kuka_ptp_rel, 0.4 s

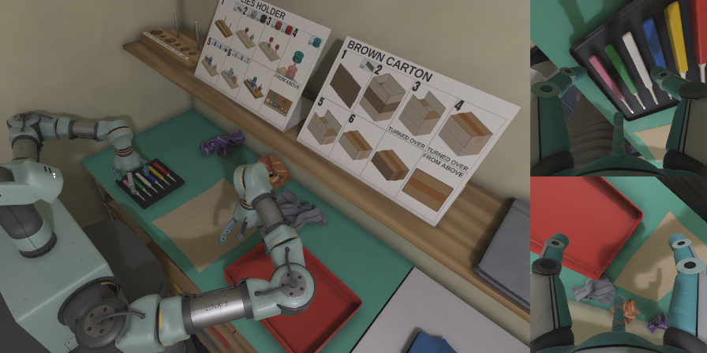R joints 96 38 -81 107 -126 125 116, 468 -170 194, 0 0 -100, 0 100 0, 142, tips 0 -82 147, 71 41 147, -71 41 147. L joints 77 75 -84 119 -129 103 14, 384 393 48, -1 0 -100, 100 4 -1, 99, tips 0 58 147, 50 -29 147, -50 -29 147. Torso joints 293. Base. Camera 47 -579 1043, 53 46 -71, 70 -71 6

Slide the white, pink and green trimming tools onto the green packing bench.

L: PTP_REL {A1 -2.42, A2 -0.31, A3 -0.42, A4 -0.49, A5 -0.61, A6 -2.88, A7 1.37}
L: GRIP(99.7)
